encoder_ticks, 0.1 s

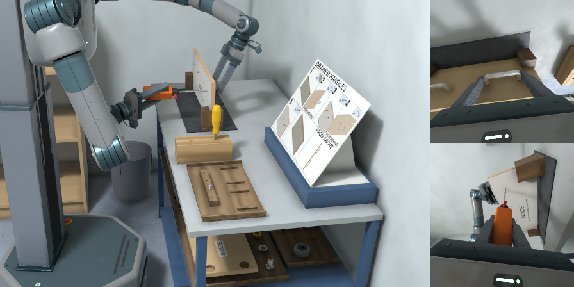R joints 23 10 -105 104 -85 -68 31, 350 200 147, 76 61 22, -10 44 -89, 42. L joints 79 44 -95 87 103 -91 -125, 548 281 147, -41 -9 -91, 21 -98 0, 105. Torso joints 753. Base. Camera 545 -1739 902, 0 89 -45, 100 1 3
2310,2164,850,3234,1079,1276,2402,42,2946,2543,970,3042,3219,1008,625,105,753,0,0,2048

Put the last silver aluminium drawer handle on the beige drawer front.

2316,2164,856,3232,1085,1281,2405,31,2943,2548,972,3053,3225,1007,630,95,753,0,0,2048
